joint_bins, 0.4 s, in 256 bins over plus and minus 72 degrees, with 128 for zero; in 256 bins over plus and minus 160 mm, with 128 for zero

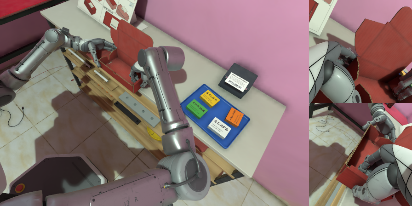R joints 53 37 -47 99 84 -73 -32, 621 -52 790, 0 -1 -100, -3 100 -1, 17, tips 17 42 133, 25 75 135, 6 75 134, -11 46 64. L joints 12 18 0 109 70 -60 39, 625 151 800, -2 -96 -27, -100 0 5, 104, tips 8 14 131, 24 -116 133, 7 -115 134, -11 -116 130. Torso joints 616. Base. Camera 280 -366 1372, 45 30 -84, 66 -75 9

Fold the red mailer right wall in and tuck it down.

128 128 128 128 128 128 128 1 128 133 126 128 124 127 129 124 127 128 129 127 128 128 128 128 128 128 128 229 128 117 130 129 132 129 128 132 129 128 132 130 128 128 128 128
